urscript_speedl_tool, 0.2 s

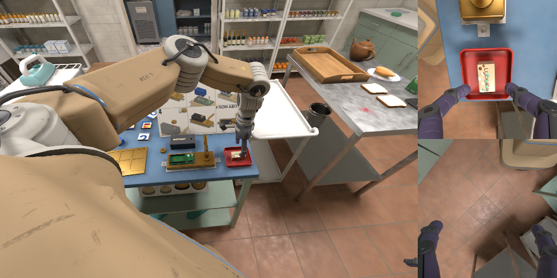R 568 531 6, 0 100 0, -74 0 67, 126, tips 0 -74 146, 0 74 147. L 125 541 440, 1 100 1, -10 0 100, 50, tips 0 34 146, 0 -32 146. Base. Head 42 48. Camera 1477, 0 74 67, 100 0 0

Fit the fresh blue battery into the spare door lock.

speedl(in_tool([0.000, 0.000, 0.000, 0.00, 0.00, 0.00]), a=5) # right
rq_move(0) # right
set_thumb([0.000, 0.000, 0.000]) # right
set_index([0.000, 0.000, 0.000]) # right
speedl(in_tool([0.132, 0.034, -0.102, 0.02, 0.01, 0.17]), a=5) # left
rq_move(150) # left
set_thumb([0.000, 0.000, 0.000]) # left
set_index([0.000, 0.000, 0.000]) # left
set_base([0.000, 0.000, 0.00])
set_head([0.00, 0.00])
